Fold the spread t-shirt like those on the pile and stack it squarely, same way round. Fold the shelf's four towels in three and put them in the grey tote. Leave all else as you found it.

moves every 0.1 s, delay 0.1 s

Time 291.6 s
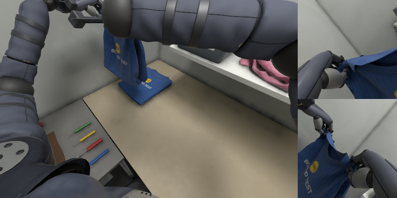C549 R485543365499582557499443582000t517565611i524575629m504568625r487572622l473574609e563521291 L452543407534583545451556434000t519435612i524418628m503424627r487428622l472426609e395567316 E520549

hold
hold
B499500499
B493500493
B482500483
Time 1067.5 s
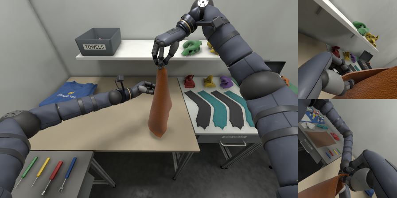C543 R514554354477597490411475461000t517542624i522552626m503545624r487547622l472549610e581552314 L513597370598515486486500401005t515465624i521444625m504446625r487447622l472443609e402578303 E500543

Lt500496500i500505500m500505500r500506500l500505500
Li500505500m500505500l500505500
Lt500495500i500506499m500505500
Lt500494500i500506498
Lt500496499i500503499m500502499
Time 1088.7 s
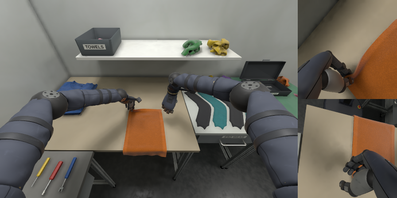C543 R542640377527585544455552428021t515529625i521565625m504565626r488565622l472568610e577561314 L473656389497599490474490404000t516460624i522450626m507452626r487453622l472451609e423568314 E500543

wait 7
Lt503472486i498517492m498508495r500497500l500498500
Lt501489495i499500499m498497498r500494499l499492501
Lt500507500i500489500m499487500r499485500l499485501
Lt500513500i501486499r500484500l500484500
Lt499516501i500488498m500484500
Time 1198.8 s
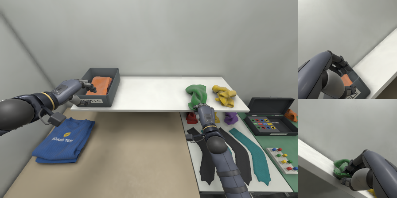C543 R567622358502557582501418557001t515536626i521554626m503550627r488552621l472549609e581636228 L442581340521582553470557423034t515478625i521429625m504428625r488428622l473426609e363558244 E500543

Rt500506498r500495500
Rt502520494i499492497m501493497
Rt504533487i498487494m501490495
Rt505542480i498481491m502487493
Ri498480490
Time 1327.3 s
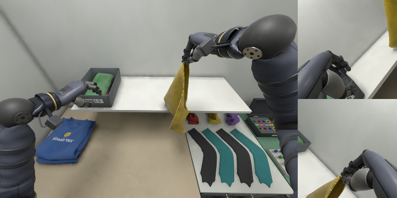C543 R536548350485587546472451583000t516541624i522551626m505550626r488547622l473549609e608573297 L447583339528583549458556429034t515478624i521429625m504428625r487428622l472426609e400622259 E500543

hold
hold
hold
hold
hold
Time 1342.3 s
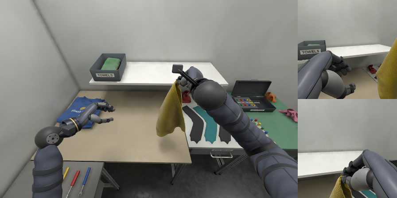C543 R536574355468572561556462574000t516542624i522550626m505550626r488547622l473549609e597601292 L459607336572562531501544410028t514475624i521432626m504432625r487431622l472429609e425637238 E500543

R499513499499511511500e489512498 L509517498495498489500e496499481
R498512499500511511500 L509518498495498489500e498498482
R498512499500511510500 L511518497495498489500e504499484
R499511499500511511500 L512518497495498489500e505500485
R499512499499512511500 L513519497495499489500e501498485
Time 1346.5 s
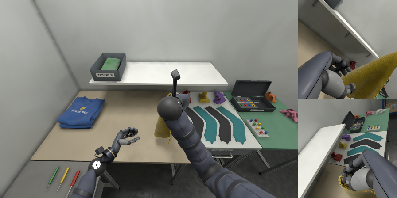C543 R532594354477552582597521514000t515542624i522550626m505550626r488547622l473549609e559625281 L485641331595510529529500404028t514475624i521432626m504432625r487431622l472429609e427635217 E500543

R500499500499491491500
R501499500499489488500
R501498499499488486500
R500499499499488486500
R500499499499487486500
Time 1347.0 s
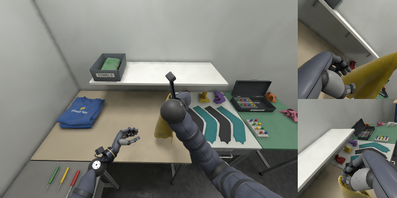C543 R532594354475559577595502530000t515542624i522550626m505550626r488547622l473549609e566624282 L485641331595510529529500404028t514475624i521432626m504432625r487431622l472429609e427635217 E500543

R500499499499487486500
R500499499499487486500e522493503
R500499499499488486500
R500499499499488486500
R500499499499488486500
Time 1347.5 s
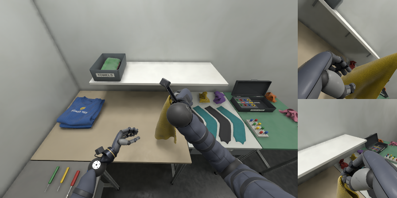C543 R532593353475568569583479551000t515543624i522550626m505550626r488547622l473549609e577621283 L485641331595510529529500404028t514475624i521432626m504432625r487431622l472429609e427635217 E500543

R500499499499487486500
R499499498499487486500
R499499498499488486500e520488503
R500499499499488486500
R500499499499488486500
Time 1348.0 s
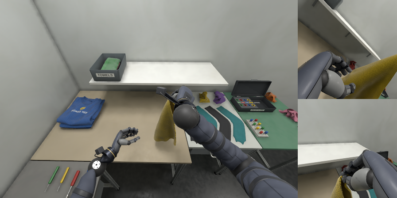C543 R531593352478575563563462568000t515543624i522550626m505550626r488547622l473549609e587616283 L485641331595510529529500404028t514475624i521432626m504432625r487431622l472429609e427635217 E500543

R499499498499487486500
R499499498499487486500
R499499498499488486500
R499499498498488486500
R499499498498487486500
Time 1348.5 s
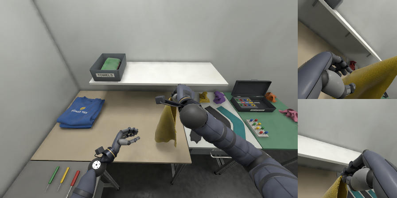C543 R532593351485581557534450580000t515543624i522550626m505550626r488547622l473549609e596610284 L485641331595510529529500404028t514475624i521432626m504432625r487431622l472429609e427635217 E500543

R499500497499487487500
R500500497499485490500
R501499498498483494500e524484493
R501499498497482496500
R500499497497482497500
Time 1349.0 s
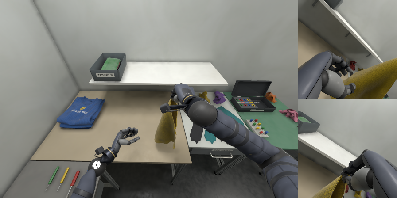C543 R531593350490586550498449586000t516543624i522551626m505550626r488547622l473549609e606603283 L485641331595510529529500404028t514475624i521432626m504432625r487431622l472429609e427635217 E500543

R499499497497482497500
R498499498497481497500
R498499498497481497500
R498499497497482497500
R498499497497482496500
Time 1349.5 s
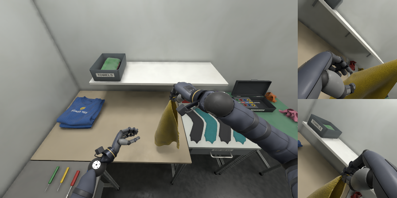C543 R530593349480589541468455583000t516543623i522551626m505550626r488547622l473549609e616594279 L485641331595510529529500404028t514475624i521432626m504432625r487431622l472429609e427635217 E500543

R498500497497482496500
R498500497497481497500
R497500497497481497500
R497499497497482497500
R497499497497482496500t504531483
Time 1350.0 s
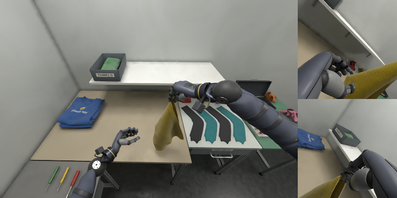C543 R529593346474593527436463567000t516543623i522551626m505550626r488547622l473549609e621587278 L485641331595510529529500404028t514475624i521432626m504432625r487431622l472429609e426635217 E500543

R497500497497481496500
R497500497498481496500
R498499497499482496500
R498499497499482496500
R497500498499481496500
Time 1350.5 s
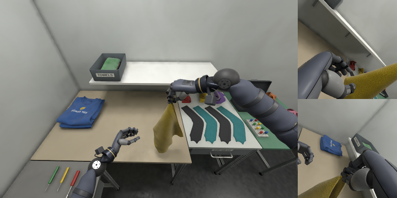C543 R528593345474595515416470546000t515543623i522551626m505550626r488547622l473549609e618584283 L485641331595510529529500404028t514475624i521432626m504432625r487431622l472429609e427635217 E500543

R497500498500481496500
R498500497501482495500
R498500497500482495500
R497499497500481495500
R497499497500481496500
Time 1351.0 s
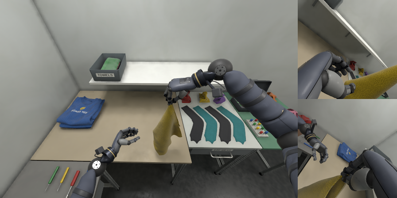C543 R527593343479597507404478515000t516543623i522551626m505550626r488547622l473549609e612583290 L485641331595510529529500404028t514475624i521432626m504432625r487431622l472429609e427635216 E500543

R497500498500482496500
R498500498500482495500
R498499497501482495500e486491514
R498500497501482495500
R498500498500482495500
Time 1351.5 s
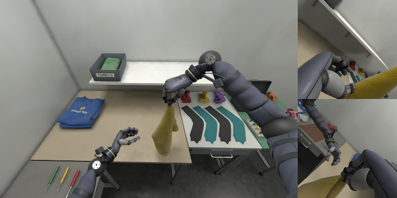C543 R525593341486599500404487477000t516543623i522551626m505549625r488547622l473549609e604580298 L485641331595510529529500404028t514475624i521432626m504432625r487431622l472429609e427635216 E500543

R498499498500481496500
R498499498500481496500
R498500497500482496500
R499500497502482497500
R500500497504482499500e492488507
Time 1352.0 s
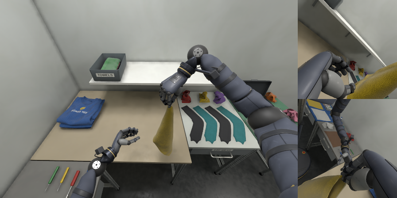C543 R525593340495600497416494446000t516544623i522551626m505549625r488547622l473549609e595577305 L485641331595510529529500404028t514475624i521432626m504432625r487431622l472429609e427635216 E500543

R500500497505482499500e497481506
R501499497505482500500e499479505
R501500498504481500500e497481505
R500500498504481500500e497482504
R499500498504482500500e497479504
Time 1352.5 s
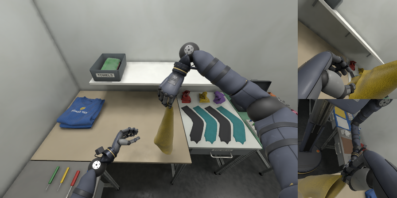C543 R525593339496600503437500422000t516544623i522551626m505549625r488547622l473549609e592569308 L485641331595510529529500404028t514475624i521432626m504432625r487431622l472429609e427635217 E500543

R500499498504482500500e496478504
R500499497504482500500e496482503
R500500497504482500500e497483502
R500500498505481500500e497480501
R500499498505482500500e495479502
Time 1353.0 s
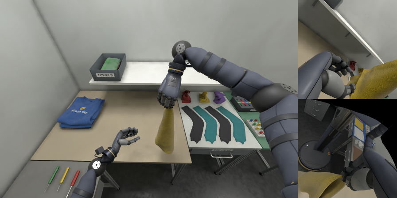C543 R525593338494599509467506406000t516544623i522551626m505549625r488547622l473549609e591558310 L485641331595510529529500404028t514475624i521432626m504432625r487431622l472429609e427635217 E500543

R500499498504483500500
R501500499503485500500e496489501
R500500499502489500500e497486500
R500499499502493500500 L500500500
hold
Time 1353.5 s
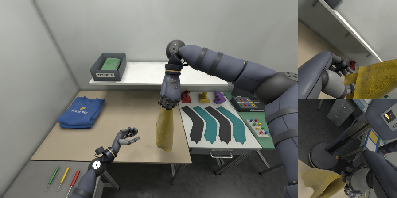C543 R525593337490599514497514401000t516544623i522551626m505549625r488547622l473549609e589550311 L485641331595510529529500404028t514475624i521432626m504432625r487431622l472429609e427635217 E500543

hold
hold
hold
hold
hold
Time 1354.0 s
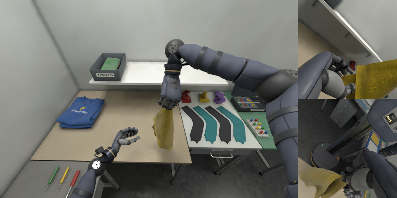C543 R525593337490598515501515401000t516544623i522551626m505549625r488547622l473549609e588549310 L485641331595510529529500404028t514475624i521432626m504432625r487431622l472429609e426635217 E500543

hold
hold
hold
R500500500
hold
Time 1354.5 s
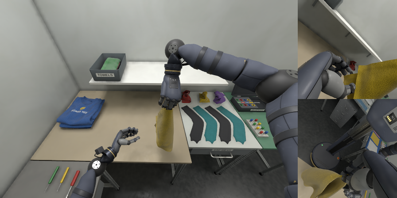C543 R525593337490598515501515401000t516544623i522551626m505549625r488547622l473549609e589549311 L485641331595510529529500404028t514475624i521432626m504432625r487431622l472429609e426635217 E500543

hold
hold
hold
hold
hold
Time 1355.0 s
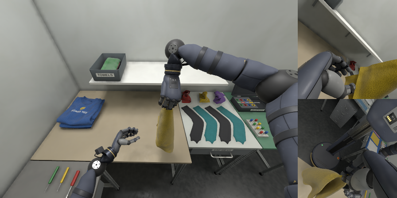C543 R525593337490598514501515401000t516544623i522551626m505549625r488547622l473549609e588549311 L485641331595510529529500404028t514475624i521432626m504432625r487431622l472429609e426635217 E500543

hold
hold
hold
hold
hold
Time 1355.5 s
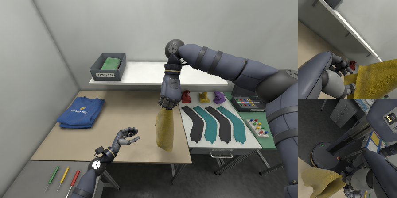C543 R525593337490598514501515401000t516544623i522551626m505549625r488547622l473549609e588549311 L485641331595510529529500404028t514475624i521432626m504432625r487431622l472429609e426635217 E500543

hold
hold
hold
hold
hold
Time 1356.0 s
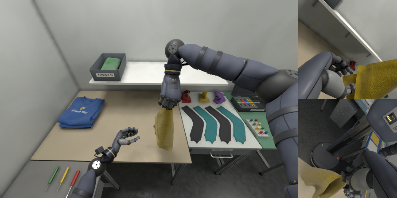C543 R525593337490598515501515401000t516544623i522551626m505549625r488547622l473549609e588549311 L485641331595510529529500404028t514475624i521432626m504432625r487431622l472429609e426635217 E500543

hold
hold
hold
hold
hold
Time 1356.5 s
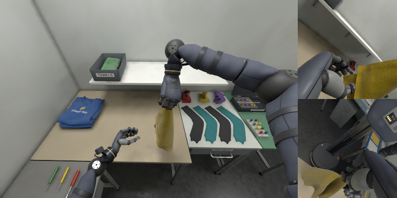C543 R525593337490598515501515401000t516544623i522551626m505549625r488547622l473549609e588549311 L485641331595510529529500404028t514475624i521432626m504432625r487431622l472429609e426635217 E500543

hold
hold
hold
hold
hold
